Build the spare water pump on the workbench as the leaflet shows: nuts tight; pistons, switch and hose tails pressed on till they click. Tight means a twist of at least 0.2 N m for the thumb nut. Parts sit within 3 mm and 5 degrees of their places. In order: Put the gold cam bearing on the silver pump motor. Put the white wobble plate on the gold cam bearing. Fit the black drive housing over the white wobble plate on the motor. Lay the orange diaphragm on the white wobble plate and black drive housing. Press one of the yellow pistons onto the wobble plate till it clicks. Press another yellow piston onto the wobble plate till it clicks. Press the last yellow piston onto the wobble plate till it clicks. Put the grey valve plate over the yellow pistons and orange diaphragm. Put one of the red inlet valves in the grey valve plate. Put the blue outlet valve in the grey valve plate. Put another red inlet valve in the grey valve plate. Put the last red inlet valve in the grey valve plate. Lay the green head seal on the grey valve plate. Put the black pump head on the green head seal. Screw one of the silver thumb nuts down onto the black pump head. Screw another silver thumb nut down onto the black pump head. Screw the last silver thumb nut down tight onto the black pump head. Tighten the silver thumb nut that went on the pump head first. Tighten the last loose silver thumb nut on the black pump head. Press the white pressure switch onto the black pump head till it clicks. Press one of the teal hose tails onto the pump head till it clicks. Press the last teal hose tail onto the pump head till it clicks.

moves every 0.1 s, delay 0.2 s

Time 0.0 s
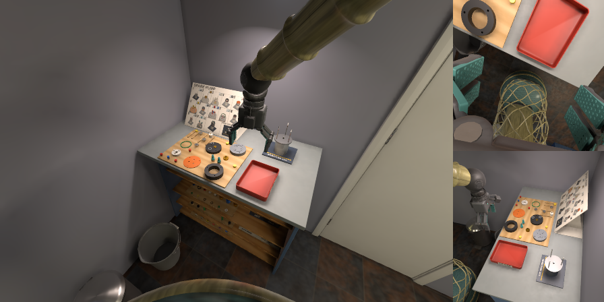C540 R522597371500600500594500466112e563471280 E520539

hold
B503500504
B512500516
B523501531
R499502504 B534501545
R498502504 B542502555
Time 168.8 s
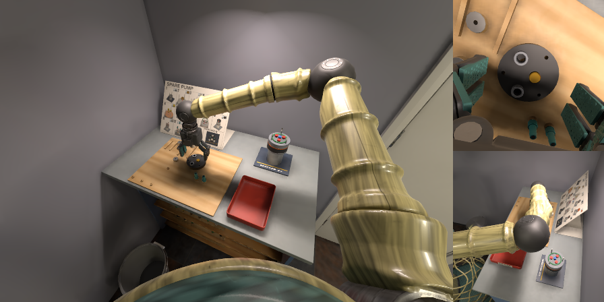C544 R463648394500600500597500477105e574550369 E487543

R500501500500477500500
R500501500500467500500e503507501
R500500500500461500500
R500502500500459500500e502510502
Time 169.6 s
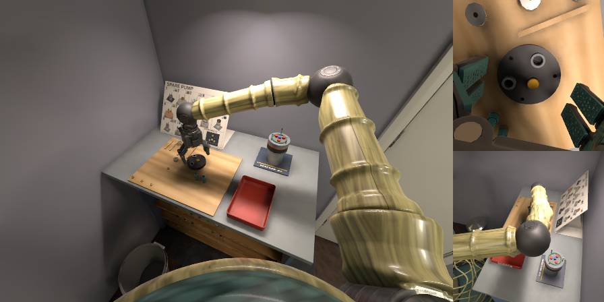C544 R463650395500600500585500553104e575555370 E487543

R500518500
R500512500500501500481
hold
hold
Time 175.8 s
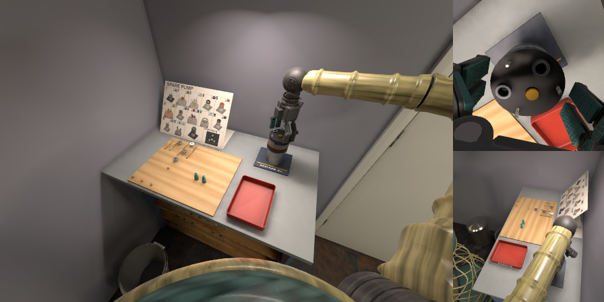C544 R561618400499600499529499404102e652548323 E487543

R443494513500479499460e460483535
R439498515500474500460e456486536
R441501514501470501473e456491534
R443506513501467501500e456496533
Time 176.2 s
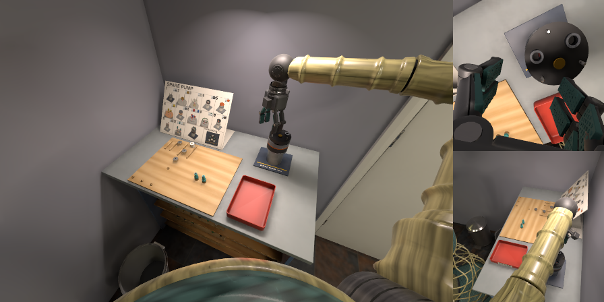C544 R545610404500600498547498412064e641541332 E487543

R444512512501467501500e456501532
R446517512501468501500e457506530
R447519512501468501500e457508528
R448519512501466501500e455510527
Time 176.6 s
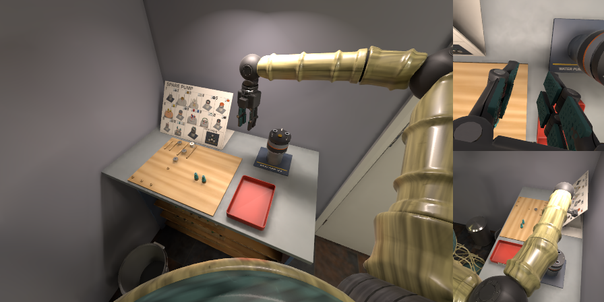C544 R520613410501600499582499443037e621538347 E487543

R448519512501465501500e455512525
R448520512500464501500e455515523
R449520512501465501500e455516521
R449521512501465501500e452517520
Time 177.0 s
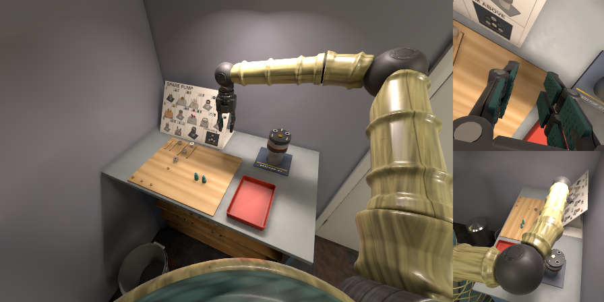C544 R498621415501600499599499490037e601542359 E487543

R448520512501466501500e453518517
R448520513501467501500e451518515
R448520513501468500500e449520513
R448520512501470500500e449520510
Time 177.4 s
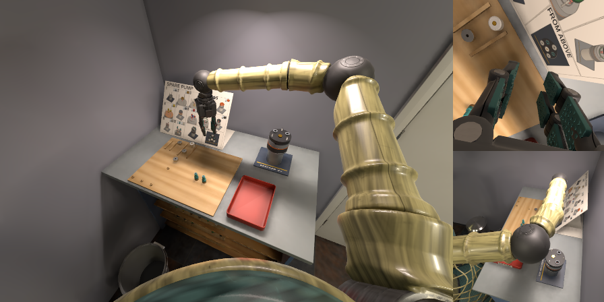C544 R476630420500600499591500540037e581549367 E487543

R450520512501474501500e450521508
R452518512501478501500e451520505
R458516511501482501500e457518502
R466514508501486501500e464516501
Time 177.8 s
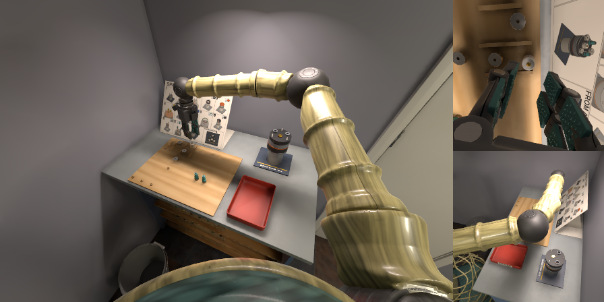C544 R453638425501600499565501576037e558558372 E487543

R476510506501491500500
R485506504501495500500
R493502503
R497501501501499501500
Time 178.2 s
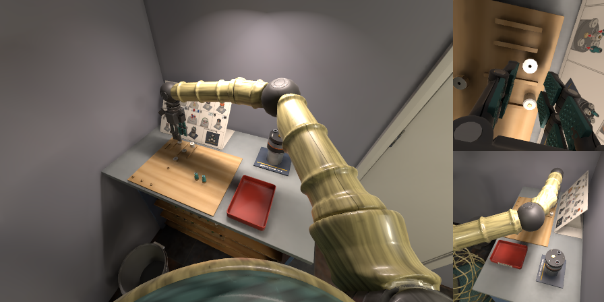C544 R438644429501600498548501588037e541565372 E487543

hold
hold
hold
R500505500500496500497
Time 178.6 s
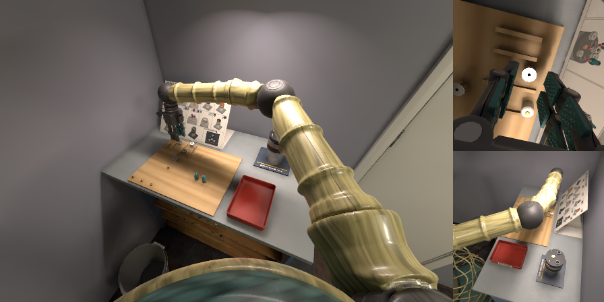C544 R436645430500600499546500589037e539565372 E487543

R500511500500491500500
R500518500500489500500
R500521500500489500500e500514501
R500517500501493500500
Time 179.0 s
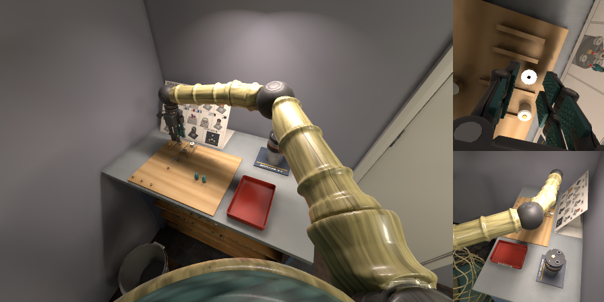C544 R436648430500600499538500593034e539567372 E487543

R500511501501497500500
hold
hold
R500500500500501500478
